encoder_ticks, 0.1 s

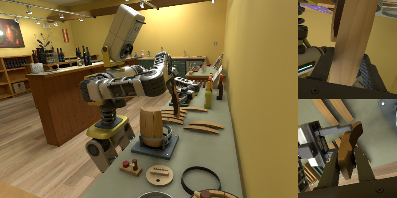R joints 97 4 -75 106 86 -83 -50, 331 132 297, 18 38 -91, -40 -81 -42, 25. L joints 57 63 -68 98 153 -82 -95, 344 159 221, -42 -88 -21, 90 -43 0, 44. Torso joints 424. Base. Camera 557 -791 554, -36 88 -31, 93 37 -5
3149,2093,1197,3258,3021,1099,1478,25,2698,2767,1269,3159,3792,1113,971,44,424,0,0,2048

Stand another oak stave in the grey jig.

3150,2093,1197,3257,3022,1098,1477,0,2698,2767,1269,3159,3792,1113,971,34,424,0,0,2048
